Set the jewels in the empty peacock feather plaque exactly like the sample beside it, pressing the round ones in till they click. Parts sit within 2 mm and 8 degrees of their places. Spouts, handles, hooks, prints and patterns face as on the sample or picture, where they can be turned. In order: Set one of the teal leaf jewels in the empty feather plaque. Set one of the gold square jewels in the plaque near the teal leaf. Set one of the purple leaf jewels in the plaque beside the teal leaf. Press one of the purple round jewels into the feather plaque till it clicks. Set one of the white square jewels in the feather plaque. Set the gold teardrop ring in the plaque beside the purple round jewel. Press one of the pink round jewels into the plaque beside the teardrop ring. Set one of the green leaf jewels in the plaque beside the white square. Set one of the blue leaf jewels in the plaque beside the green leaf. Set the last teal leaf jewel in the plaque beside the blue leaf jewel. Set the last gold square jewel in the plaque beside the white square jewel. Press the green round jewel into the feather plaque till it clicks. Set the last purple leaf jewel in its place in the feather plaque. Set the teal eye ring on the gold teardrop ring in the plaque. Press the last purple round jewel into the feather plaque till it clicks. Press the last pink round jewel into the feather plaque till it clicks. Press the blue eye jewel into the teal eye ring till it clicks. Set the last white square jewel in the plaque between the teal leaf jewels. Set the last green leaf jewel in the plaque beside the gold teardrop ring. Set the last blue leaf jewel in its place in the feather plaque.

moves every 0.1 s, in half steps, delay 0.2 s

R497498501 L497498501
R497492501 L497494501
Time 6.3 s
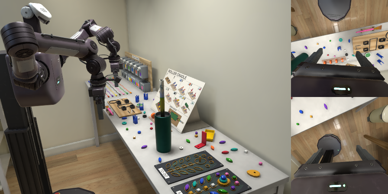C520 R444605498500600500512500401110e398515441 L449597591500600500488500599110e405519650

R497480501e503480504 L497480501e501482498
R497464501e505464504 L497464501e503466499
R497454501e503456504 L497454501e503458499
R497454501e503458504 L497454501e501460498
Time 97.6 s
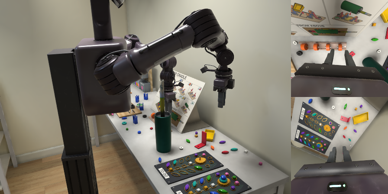C520 R576601503500600501549500587020e540513437 L519638576500600500536500407034e468542618

R496498500 B502512555
B503514562
B503516569
B503517573
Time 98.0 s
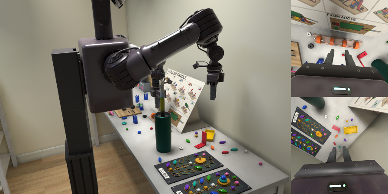C520 R570601532500600500533500594020e546513459 L502639594500600500552500415034e445542626

B503518576
B503518578
B503518580
B503518580
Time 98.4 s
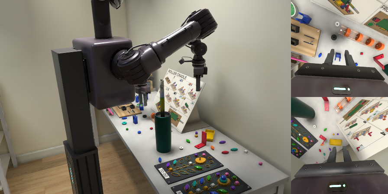C520 R558601565500600500513500599020e549513492 L478639611500600499569499427034e412542630

B503518580
B503518577
B503517574
B503516570
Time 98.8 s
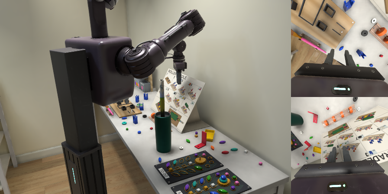C520 R534601598500600500488500599020e544513525 L446639624500600500584499446034e378542627

B503515565
B502514559
B502512552
B502510544
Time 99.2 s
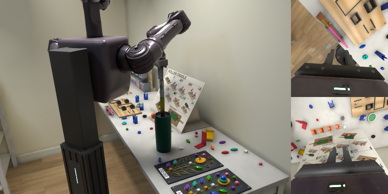C520 R510601621500600500469500595020e533513552 L418639628501600500593499464034e350542618

B502508536
B501506527
B501504518
B501502508
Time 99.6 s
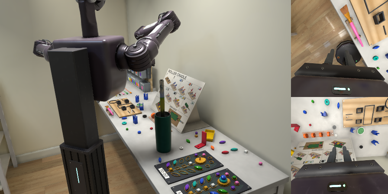C520 R494601632500600500458500591020e525513565 L402639628501600500597499475034e336542610

hold
hold
hold
hold
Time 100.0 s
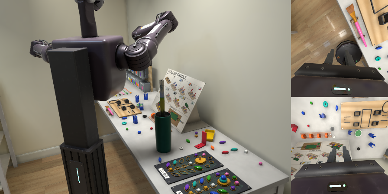C520 R492601633500600500457500590020e524513567 L400639628500600500597500476034e334542609

hold
R488510492500502500500
R478526485500504500500
R461546475500506500500
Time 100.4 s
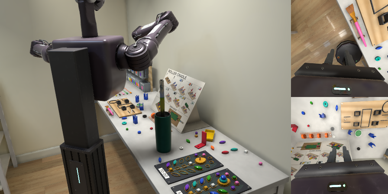C520 R491602632500600500457500590020e524513568 L400639628501600500597499476034e334542609

R446560470500508500500
R438570467500508500500
R436574466502508501500
R436576468502508501500
